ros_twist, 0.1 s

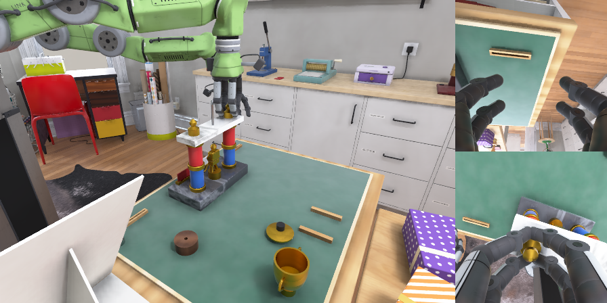R 632 -54 204, 0 0 -100, -27 -96 0, 0, tips 19 -4 145, 18 3 145, -18 7 146, -18 -6 146. L 669 151 113, 38 -20 -90, 48 88 0, 68, tips 18 42 146, 18 -42 146, -18 -42 147, -18 42 146. Base. Camera 621 -734 424, 1 90 -45, 100 -2 -1

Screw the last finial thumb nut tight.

right_twist: {linear: {x: -0.005, y: 0.001, z: 0.002}, angular: {x: 0.00, y: 0.01, z: 1.38}}
right_gripper: {position: 0.014}
right_thumb: {thumb_x: 0.000, thumb_y: -0.036, thumb_z: 0.008}
right_index: {index_x: 0.000, index_y: 0.041, index_z: 0.008}
right_middle: {middle_x: 0.000, middle_y: 0.032, middle_z: 0.007}
right_ring: {ring_x: 0.000, ring_y: -0.039, ring_z: 0.007}
left_twist: {linear: {x: 0.000, y: 0.000, z: 0.000}, angular: {x: 0.00, y: 0.00, z: 0.00}}
left_gripper: {position: 0.068}
left_thumb: {thumb_x: 0.000, thumb_y: 0.000, thumb_z: 0.000}
left_index: {index_x: 0.000, index_y: 0.000, index_z: 0.000}
left_middle: {middle_x: 0.000, middle_y: 0.000, middle_z: 0.000}
left_ring: {ring_x: 0.000, ring_y: 0.000, ring_z: 0.000}
cmd_vel: {linear: {x: 0.000, y: 0.000}, angular: {z: 0.00}}
